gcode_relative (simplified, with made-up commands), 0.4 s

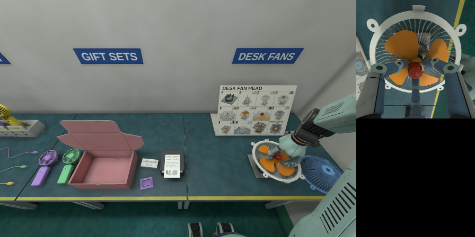R 329 -255 133, 0 0 -100, -87 50 0, 38, tips 0 -27 146, 24 14 146, -23 14 146. Base. Camera 52 210 708, 67 0 -74, 0 -100 0

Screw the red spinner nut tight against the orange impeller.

G91 G1 X0.0 Y0.0 Z0.0 A0.0 B0.0 C0.0 S31.3
M100 (thumb) 0.0 0.5 0.3
M100 (index) -3.1 -1.8 0.0
M100 (middle) 0.0 -0.4 0.3
